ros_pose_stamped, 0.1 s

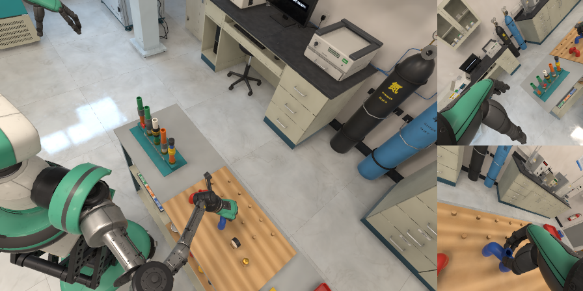R 223 -616 117, 1 -1 -100, 35 -94 1, 15, tips 15 30 124, 24 59 126, 6 60 125, -10 40 61, -21 40 55. L 480 132 565, 0 0 -100, -62 78 0, 96, tips 15 12 123, 21 -106 124, 4 -106 125, -13 -107 122, -28 -104 102. Base. Camera -155 -541 1111, 57 4 -82, 27 -95 15
right_pose: {position: {x: 0.2230, y: -0.6155, z: 0.1173}, orientation: {x: 0.984, y: 0.176, z: 0.002, w: 0.005}}
right_gripper: {position: 0.0145}
right_thumb: {thumb_x: 0.0147, thumb_y: 0.0300, thumb_z: 0.1245}
right_index: {index_x: 0.0242, index_y: 0.0592, index_z: 0.1256}
right_middle: {middle_x: 0.0063, middle_y: 0.0598, middle_z: 0.1248}
right_ring: {ring_x: -0.0097, ring_y: 0.0397, ring_z: 0.0609}
right_little: {little_x: -0.0206, little_y: 0.0395, little_z: 0.0549}
left_pose: {position: {x: 0.4797, y: 0.1322, z: 0.5653}, orientation: {x: -0.329, y: 0.944, z: 0.000, w: 0.001}}
left_gripper: {position: 0.0960}
left_thumb: {thumb_x: 0.0151, thumb_y: 0.0120, thumb_z: 0.1231}
left_index: {index_x: 0.0211, index_y: -0.1057, index_z: 0.1242}
left_middle: {middle_x: 0.0040, middle_y: -0.1062, middle_z: 0.1253}
left_ring: {ring_x: -0.0125, ring_y: -0.1069, ring_z: 0.1215}
left_little: {little_x: -0.0281, little_y: -0.1044, little_z: 0.1022}
base: {forward: 0.0000, left: 0.0000, turn_left: 0.000}

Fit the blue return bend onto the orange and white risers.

right_pose: {position: {x: 0.2564, y: -0.5928, z: 0.1470}, orientation: {x: 0.979, y: 0.202, z: 0.002, w: 0.004}}
right_gripper: {position: 0.0002}
right_thumb: {thumb_x: 0.0157, thumb_y: 0.0410, thumb_z: 0.1215}
right_index: {index_x: 0.0230, index_y: 0.0536, index_z: 0.1241}
right_middle: {middle_x: 0.0063, middle_y: 0.0561, middle_z: 0.1231}
right_ring: {ring_x: -0.0098, ring_y: 0.0402, ring_z: 0.0582}
right_little: {little_x: -0.0208, little_y: 0.0395, little_z: 0.0536}
left_pose: {position: {x: 0.4803, y: 0.1327, z: 0.5651}, orientation: {x: -0.329, y: 0.944, z: 0.000, w: 0.000}}
